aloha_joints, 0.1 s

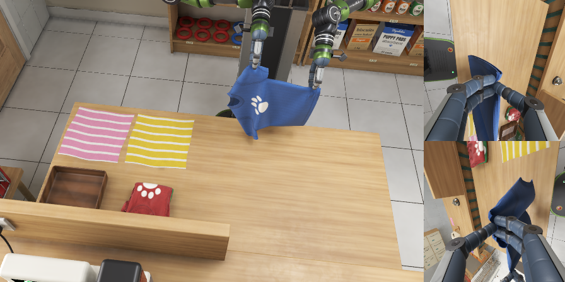R joints -74 -36 142 -73 -79 -109, 312 -77 403, 60 0 -80, -80 0 -60, 0, tips 0 -4 141, 12 8 145, -12 7 144. L joints -44 -44 141 -50 -53 -122, 313 145 335, 40 0 -92, 92 -1 40, 0, tips 0 5 141, 12 -7 144, -12 -6 144. Torso joints 845. Base. Camera 1281 -150 1356, -56 -3 -83, -11 99 4
[-0.761, -0.776, 2.453, -0.876, -0.924, -2.123, 0.00, 0.000, 0.005, 0.141, 0.012, -0.007, 0.144, -0.012, -0.006, 0.144, -1.299, -0.626, 2.472, -1.279, -1.383, -1.905, 0.00, 0.000, -0.004, 0.141, 0.012, 0.008, 0.145, -0.012, 0.007, 0.144, 0.845, 0.000, 0.000, 0.000]

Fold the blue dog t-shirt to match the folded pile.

[-0.626, -0.701, 2.410, -0.714, -0.882, -2.301, 0.00, 0.000, -0.007, 0.135, 0.012, 0.004, 0.139, -0.012, 0.005, 0.139, -1.103, -0.597, 2.468, -1.110, -1.252, -2.022, 0.00, 0.000, 0.007, 0.135, 0.012, -0.003, 0.140, -0.012, -0.003, 0.139, 0.845, 0.000, 0.000, 0.000]
